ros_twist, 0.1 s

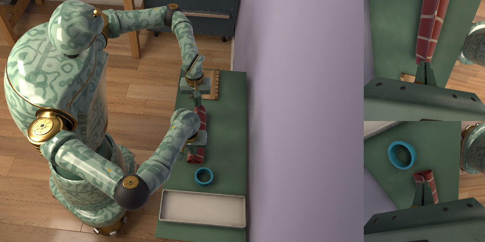R 524 -105 67, 14 9 -99, -99 1 -14, 2. L 520 110 72, 14 -9 -99, -99 1 -14, 2. Base. Camera 555 -717 1133, -7 57 -82, 99 12 0

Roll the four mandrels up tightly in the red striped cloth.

right_twist: {linear: {x: -0.037, y: 0.002, z: -0.044}, angular: {x: 0.04, y: -0.13, z: 0.00}}
right_gripper: {position: 0.000}
left_twist: {linear: {x: -0.042, y: -0.002, z: -0.055}, angular: {x: -0.01, y: -0.14, z: 0.00}}
left_gripper: {position: 0.000}
cmd_vel: {linear: {x: 0.000, y: 0.000}, angular: {z: 0.00}}
